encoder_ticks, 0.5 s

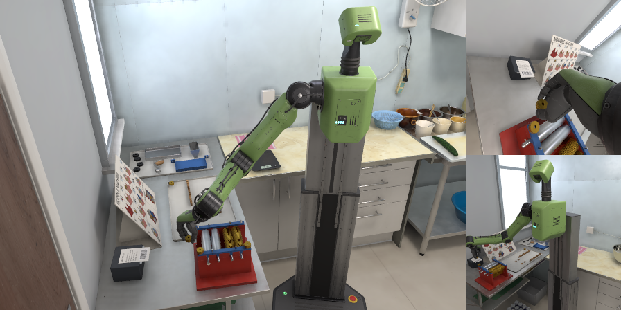R joints 18 39 77 -110 104, 411 -545 1055, -2 -2 -100, -53 -85 3, 18, tips 15 28 124, 23 61 125, 6 61 125, -10 43 56. Torso joints 934. Base. Camera 1412 -212 1973, -86 -14 -49, -14 99 -3
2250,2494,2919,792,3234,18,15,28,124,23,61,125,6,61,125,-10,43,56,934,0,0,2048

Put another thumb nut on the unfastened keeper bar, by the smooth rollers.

2250,2494,2918,793,3234,3,15,39,121,23,56,124,6,56,123,-10,43,56,934,-26,0,2047
